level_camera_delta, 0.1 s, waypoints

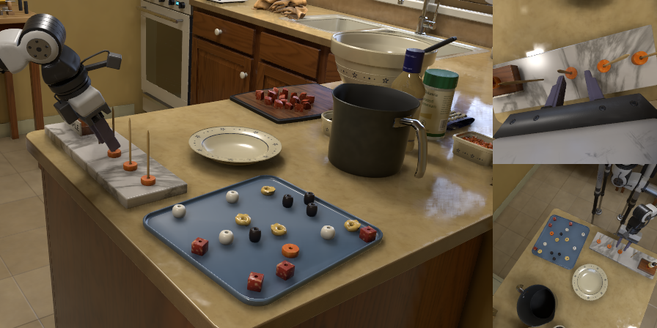R -233 408 976, 38 88 28, 60 0 -80, 36. Camera 466, 3 41 91, 100 -7 0

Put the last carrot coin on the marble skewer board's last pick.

R519473443499500501500
